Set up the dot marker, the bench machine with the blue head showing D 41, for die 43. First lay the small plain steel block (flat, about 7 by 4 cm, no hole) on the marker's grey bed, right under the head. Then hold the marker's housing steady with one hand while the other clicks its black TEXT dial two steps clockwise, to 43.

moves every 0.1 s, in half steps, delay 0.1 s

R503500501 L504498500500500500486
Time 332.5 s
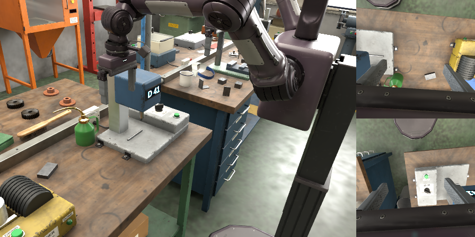C529 R543581531500600500449500414110e606513573 L464596448500600500449500414110e530520410

L502506492501498506500
R504498500 L499520482502496517500
L494538464504494532500
L490552448508492548500e547554388
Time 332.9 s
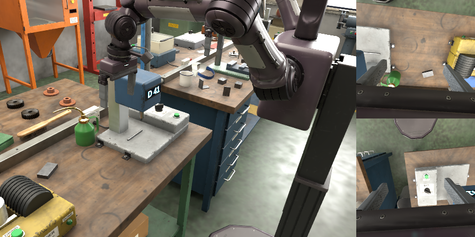C529 R543581532500600500449500414110e606513573 L463600445491600501451496413103e532522405

L490558448511492553500e554570389
L490556460511492549500e549566414
L485554467510492544500e549552439
L472562477511490542500e533544460
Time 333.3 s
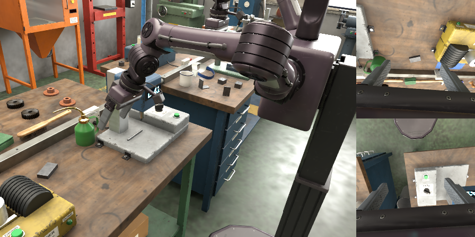C529 R543581531500600500449500414110e606513573 L460613434455589507460487409096e543536381

L454574486512490539500e505544475
L439576497512490530500
L433572507510490519500
L428568518509490513500
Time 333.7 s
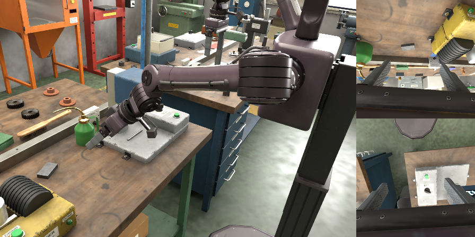C529 R543581532500600500449500414110e606513573 L449629433434574510470487405096e545547375

L427562528508490507500
R506500503 L429558532508490502500
L428556535507492501500
R505498502 L428558535506492499500
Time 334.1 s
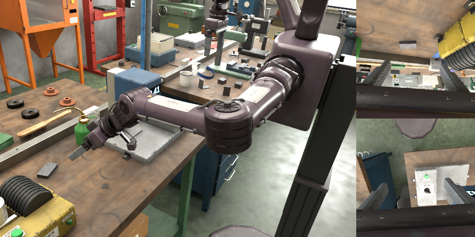C529 R543581532500600500449500414110e606513573 L432643440430570511478492403096e534575377

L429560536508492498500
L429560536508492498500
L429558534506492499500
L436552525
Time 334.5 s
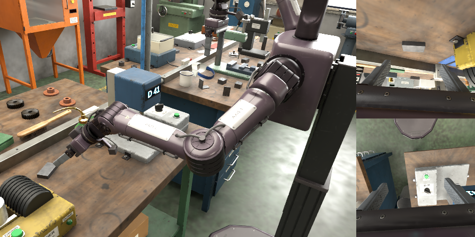C529 R543581532500600500449500414110e607513573 L415656449430571511484499401096e526601391

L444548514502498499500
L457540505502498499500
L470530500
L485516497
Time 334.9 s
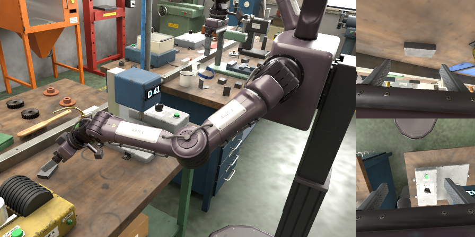C529 R543581532500600500449500414110e607513573 L403665453430571510486500401096e519609405

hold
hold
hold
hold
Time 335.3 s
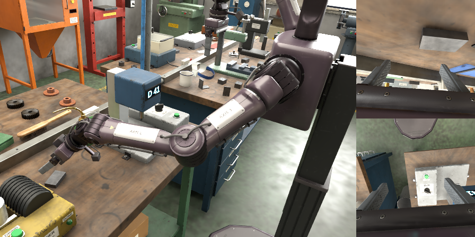C529 R543581531500600500449500414110e607513573 L402667453430571510486500401096e518609408

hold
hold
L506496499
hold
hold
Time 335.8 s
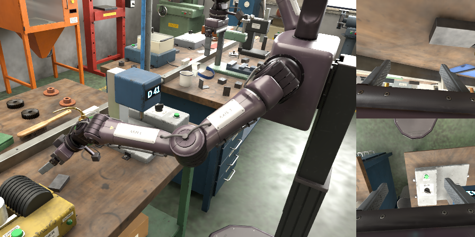C529 R543581532500600500449500414110e607513573 L402667452430571510486500401096e518609408

hold
hold
L511498494500500500496
L517498486e505492484
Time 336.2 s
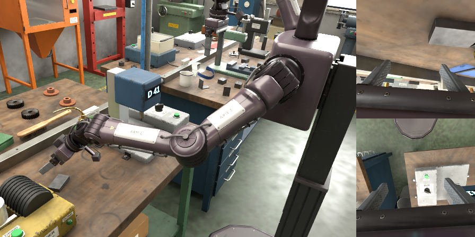C529 R543581532500600500449500414110e607513573 L402667452430571510486500401096e518609408

L526496477
L533496469500502500500
L541498462
L543498458500502500500
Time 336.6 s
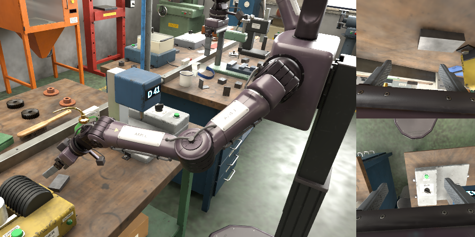C529 R543581531500600500449500414110e607513573 L408667446430571511485500401092e522607400

L540498460
L533498469500502500500
L525496480
L517496486
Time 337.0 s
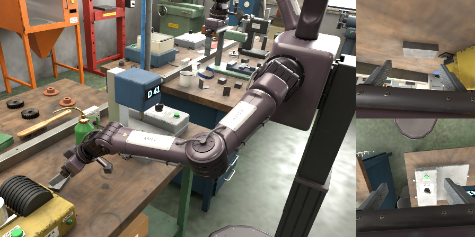C529 R543581531500600500449500414110e607513573 L416667438430571512484500401092e527603390

hold
hold
L503498501
hold
L503500501
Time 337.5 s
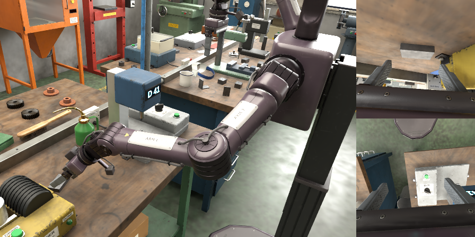C529 R543581532500600500449500414110e607513573 L417667437431571512484500401092e529601388

L497508499
L491518500
L489524501
L492526502
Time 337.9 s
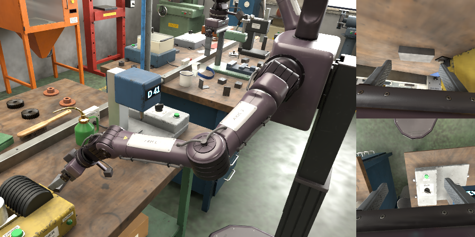C529 R543581531500600500449500414110e607513573 L415670437431571512484500401092e528603389

L494522501
L496518502
L499508503
hold
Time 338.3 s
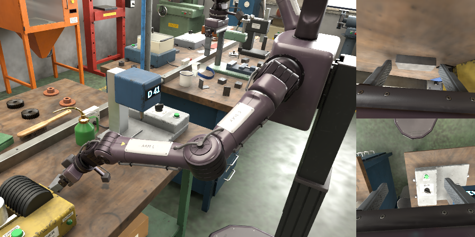C529 R543581532500600500449500414110e607513573 L413675437431571512484500401092e527606393

hold
L503496501498500501460
L502496499498500501460
L503496501501500502460
hold
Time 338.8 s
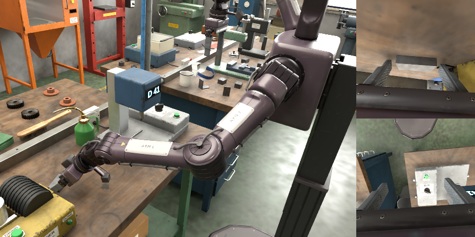C529 R543581532500600500449500414110e607513573 L413675437430571511484500401092e527607393

L504498500500500500500
L504498500500500500460
L503496501500500500460
L503498501500500500490
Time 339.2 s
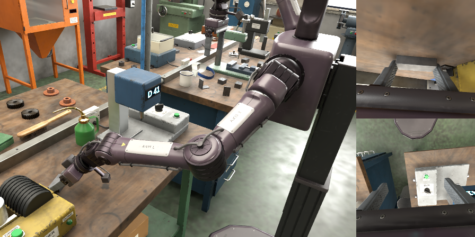C529 R543581532500600500449500414110e607513573 L413675437430571512484500401070e527607393

L503496501500500500490
L503496501500500500490
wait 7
L503494501
hold
hold
L507476501
L513454500
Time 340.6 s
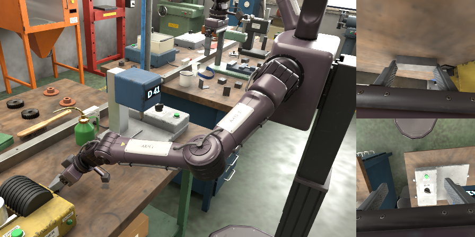C529 R543581532500600500449500414110e607513573 L413675437431571512484500401070e527607393

L519426497
L530408500e503454469
L550408512500504500500e509442461
L570424524500508500500e517436459
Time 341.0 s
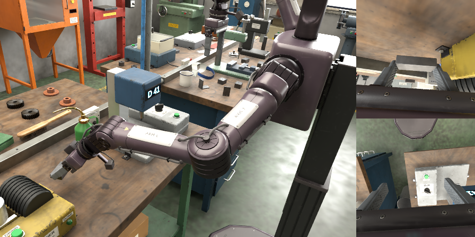C529 R543581531500600500449500414110e607513573 L418659438430571512483500401070e528599387

L588454537500510500500
L598480547500512500500
L603496551500514500500
L603496551500514500500
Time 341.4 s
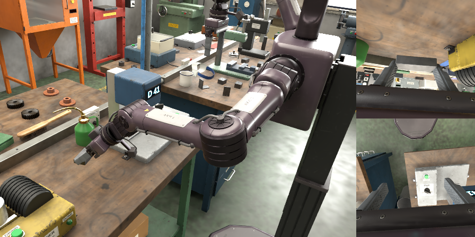C529 R543581531500600500449500414110e607513573 L437651446432571517475500403070e533584378

L603496551500514500500
L603496551501514502500
L602498554501514502500
L599498558500514500500
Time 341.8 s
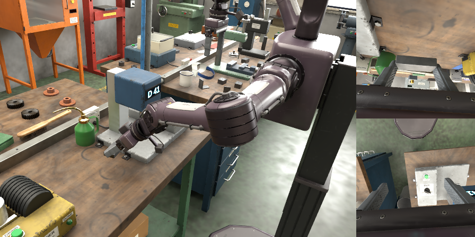C529 R543581532500600500449500414110e606513573 L459651458433571525465500406070e534570376

L592498564500512500500
L588500571500512500500
L578500581500512500500
L568498588500512500500
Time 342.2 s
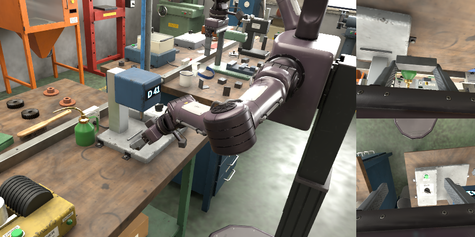C529 R543581531500600500449500414110e606513573 L479651473436571530456500410070e534575376

L556500590502510499500
L548500588502510499500
L535498570501508502500
L525498546501504502500e491548539
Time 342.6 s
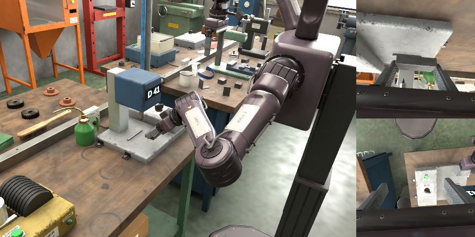C529 R543581532500600500449500414110e606513573 L490652492439571536450500414070e534604385

L513498520e493520520
hold
L504498498
hold
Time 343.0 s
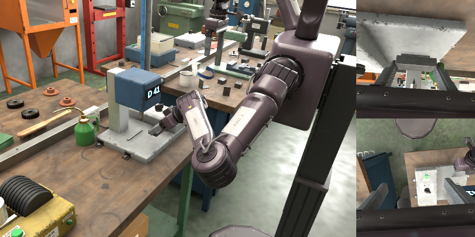C529 R543581532500600500449500414110e606513573 L492652496439571536449500414070e533610390

hold
hold
hold
hold
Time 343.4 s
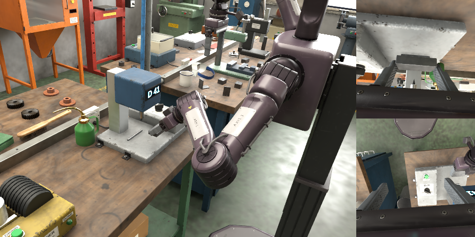C529 R543581532500600500449500414110e606513573 L492652496439571536449500414070e533610390

L503498501
hold
hold
hold
L492506507
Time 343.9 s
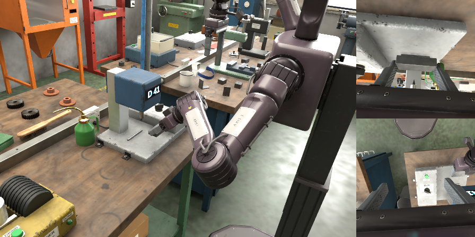C529 R543581531500600500449500414110e606513573 L492653496439571536449500414070e533610390

L478518514
L465528523
L458532527
L456532528
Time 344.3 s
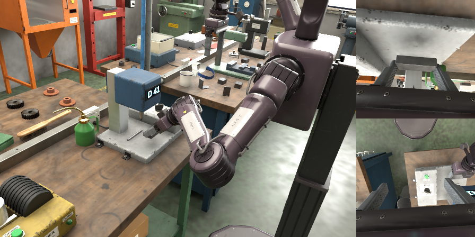C529 R543581531500600500449500414110e606513573 L485658500439571536449500414070e532612392

L460530526
L470524521
L483518514
L491514509
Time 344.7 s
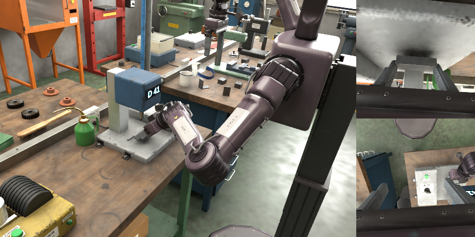C529 R543581532500600500449500414110e606513573 L477665505439571536449500414070e530616398

L494514506500500500517
hold
L501498502
hold
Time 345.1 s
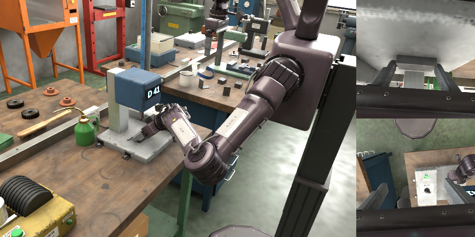C529 R543581531500600500449500414110e606513573 L475668506439571536449500414082e529617400

hold
hold
R495510503500488500460e499496494 L512492496
R485522506500472500460e500490484 L520482491
R475534509500456500460e499488478 L530470484
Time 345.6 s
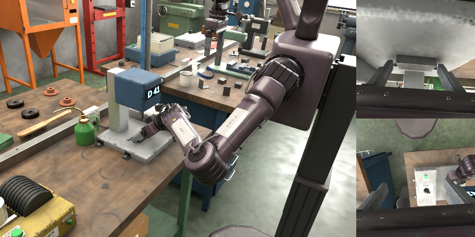C529 R542582532500600500452500412110e606513572 L475667505440571536449500414087e530616399

R465544512498444501500e487496480 L539462479e503484480
R459550513499436503463e467510490 L547454481500502500500
R456556515501432502500 L554452491498504501460
R454558516500430500500 L560456511498510501460
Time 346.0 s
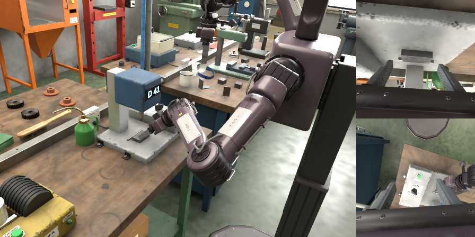C529 R534591534500600500491500400070e603512568 L483659501440571537448501415087e531613394

R454556516498428501500 L563462532500514500460
R456556515499428503500 L559474546500516500500
R457556517501430502500 L550484550500516500460
R456556515501430502500e460516472 L540492544500512500460
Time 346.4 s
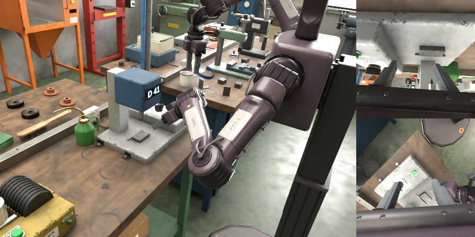C529 R523605537501600500545499411062e594516565 L496651507443571542440500420064e532618399

R455556513499428503500e459518470 L530498538500508500460
R455554513498428501500e456526474 L524504535500504500460
R456554515500430500500e451540485 L521506534500502500460
R456556515501430502500e450552495 L517508536
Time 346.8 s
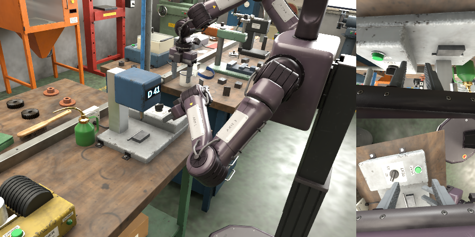C529 R512617540501600499585499447062e585520559 L503651516446571546435500424027e531624407

R456556515501428502500e451558497 L515512535
R456556515499428503500e451562494 L513510529
R456556515501430502500e454564491 L511506521
R461550512501434502500e457564487 L507502510
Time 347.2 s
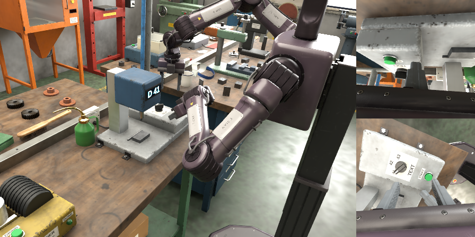C529 R502630544501600500600499499062e574532558 L506653523446571546435500424000e529625413

R465544510500442500500e466560487 L504500503
R473534508500454500500e474550485
R483524507501468502500e481540490
R494510506499484503500e491520496
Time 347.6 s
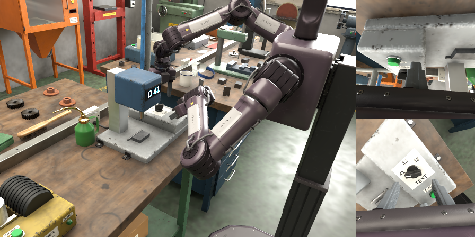C529 R493641546501600500591499542062e567545555 L506654525446571546435500424000e528624413

Re495508496
hold
R504498498500500500500
hold
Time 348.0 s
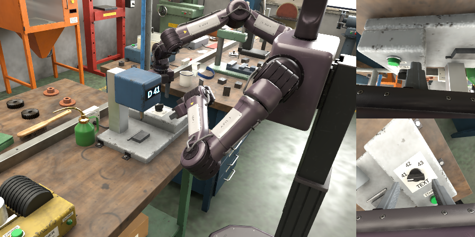C529 R492642546500600500588500548062e566546555 L506654525446571546435500424000e528625414

R504500500
hold
L503500501
L504504500
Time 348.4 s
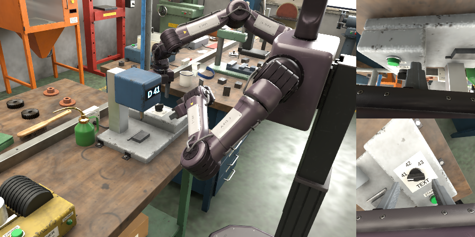C529 R492642546500600500587500548062e566547555 L506654525447571546435500424000e528625414

L504508498
L502506499
R503498501 L503506501
hold
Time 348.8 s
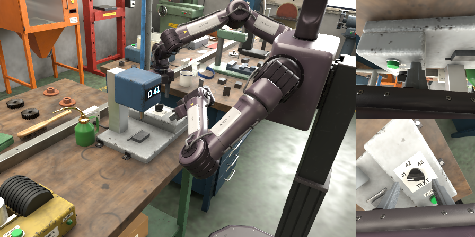C529 R492642546500600500588500548062e566546555 L506655524446571546435500424000e526623413

hold
hold
R504514500e494518501
R504528500e488536504 L504500500
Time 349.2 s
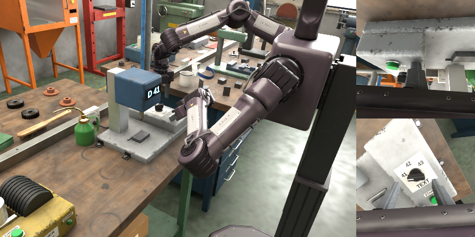C529 R492642546500600500588500548062e566546555 L506656525446571546435500424000e526622412

R504538500e487544505 L503504501
R504542500e488544504
R505538502e490540503 L503504501
R504530503e492536502
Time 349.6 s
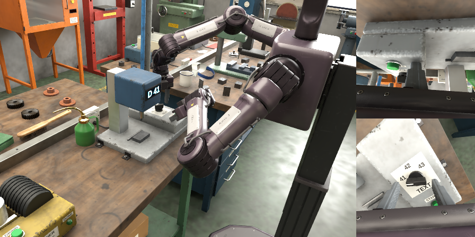C529 R492650546500600500587500548062e564554557 L506656524446571546435500424000e525621412

R503516501e495524498 L503506501
hold
hold
R503498501500500500460
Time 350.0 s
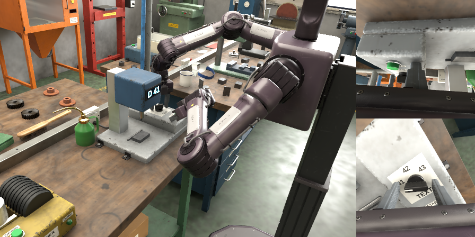C529 R492655546500600500588500548062e563558558 L506656524446570547435500424000e525621412

R503500501500500500460
R504500503500500500460 L503504501
hold
R504498500500500500460
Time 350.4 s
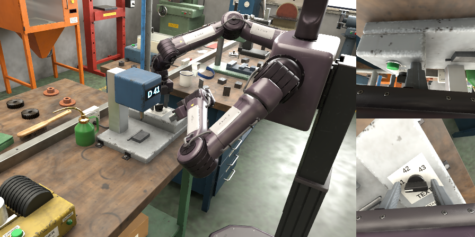C529 R492655546500600500588500548051e563559557 L506656524446570546435500424000e525621412

R502498499501500502490 L503506501
R502498499501500502490
R502498499501500502490
hold
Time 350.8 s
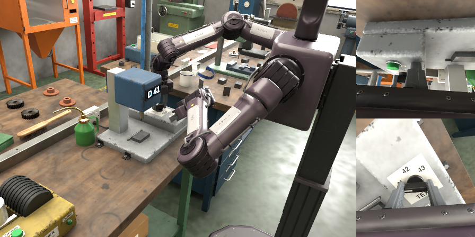C529 R492655546500600500588500548042e563559557 L506656524446570546435500424000e525621412

hold
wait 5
R502498499500514500500
R502498499500534500500e497520504
R502498499500556500500
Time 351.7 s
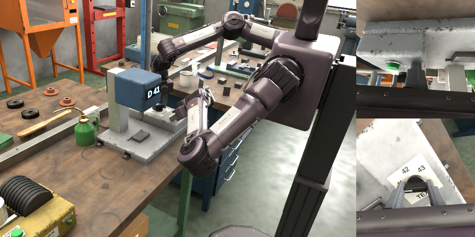C529 R492655546500600500590500545042e563559557 L506656524446570546435500424000e525621412

R502498499498574501500
R502498499498590501500
R504498498498598501500
R504498498498600501500e498520501
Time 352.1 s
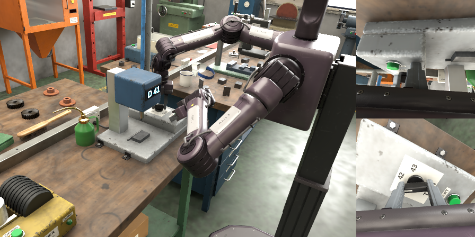C529 R492655546500600501600500493042e563564559 L506656524446570546435500424000e525621412

R504498498498600501500e499504498
R504498498498602501500 L503504501
R504498498498600501500e499504498
R504498498498592501500
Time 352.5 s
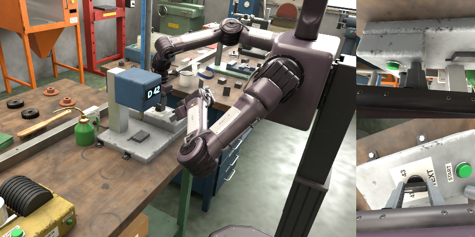C529 R492655546500600500567500425042e563566560 L506656524446570546435500424000e525621412

R504498498498584501500e499502498
R504498498498568501500
R504498498501550502500e499498498 L503506501
R504498498501528502500
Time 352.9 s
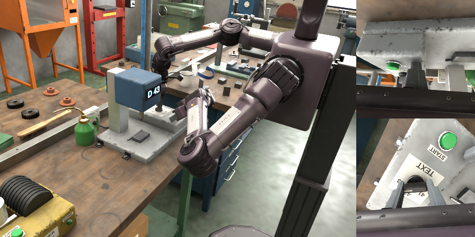C529 R492655546501600500510500400042e563566560 L506656524446570546435500424000e525621412

hold
hold
R504498500500500500500
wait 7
R504498500500500500520
hold
hold
hold
hold
hold
hold
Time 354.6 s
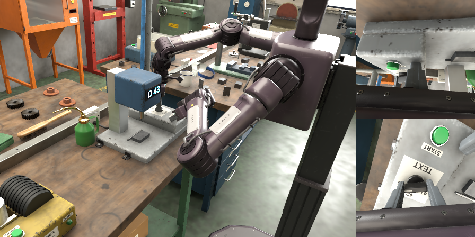C529 R492655546500600500499500400042e563566560 L506656524446570546435500424000e525621412

hold
hold
hold
hold
R504490503 L504496500
